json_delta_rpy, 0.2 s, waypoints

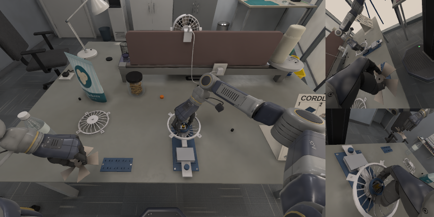R 503 -101 62, 0 -1 -100, -47 88 -1, 48, tips 15 15 124, 23 79 126, 7 78 125, -11 43 56, -22 42 51. L 289 285 152, 0 0 -100, -17 98 0, 12, tips 15 -28 124, 15 -66 126, 6 -44 67, -10 -42 59, -22 -41 54. Base. Head 0 48. Camera 111 0 623, 67 0 -74, 0 -100 0

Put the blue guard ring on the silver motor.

{"right": {"position": {"x": -1.2, "y": 0.4, "z": -2.5}, "rotation": {"roll": 0.4, "pitch": 0.2, "yaw": -27.0}, "grip": 0.35, "thumb": {"thumb_x": 1.1, "thumb_y": 22.1, "thumb_z": -4.0}, "index": {"index_x": -1.0, "index_y": -9.8, "index_z": -1.0}, "middle": {"middle_x": 0.0, "middle_y": -9.8, "middle_z": -2.8}, "ring": {"ring_x": 0.3, "ring_y": -0.3, "ring_z": 0.0}, "little": {"little_x": 0.4, "little_y": 0.0, "little_z": 0.0}}, "left": {"position": {"x": 0.2, "y": 0.1, "z": 0.0}, "rotation": {"roll": 0.1, "pitch": 0.0, "yaw": 0.0}, "grip": 0.00, "thumb": {"thumb_x": 0.3, "thumb_y": -4.0, "thumb_z": -1.3}, "index": {"index_x": 0.4, "index_y": 4.3, "index_z": -0.8}, "middle": {"middle_x": -0.1, "middle_y": -0.1, "middle_z": 0.2}, "little": {"little_x": 0.9, "little_y": 0.2, "little_z": -0.8}}, "base": {"forward": 0.0, "left": 0.1, "turn_left": 0.0}, "head": {"pan": -0.1, "tilt": 0.0}}
